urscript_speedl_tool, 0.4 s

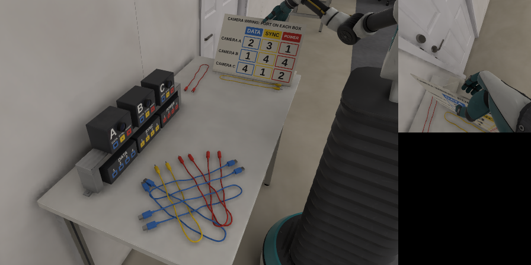R 334 473 1509, -80 57 -20, 20 56 80, 39, tips 15 20 124, 21 74 125, 4 74 125, -12 75 122, -27 77 110. Base. Camera 722, 0 62 79, 100 -1 0

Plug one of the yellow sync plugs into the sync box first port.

speedl(in_tool([0.103, -0.008, -0.117, 0.00, 0.00, 0.00]), a=5)
rq_move(145)
set_thumb([0.000, 0.000, 0.000])
set_index([0.000, 0.000, 0.000])
set_middle([0.000, 0.000, 0.000])
set_ring([0.000, 0.000, 0.000])
set_little([0.000, 0.000, 0.000])
set_base([0.000, 0.000, 0.000])
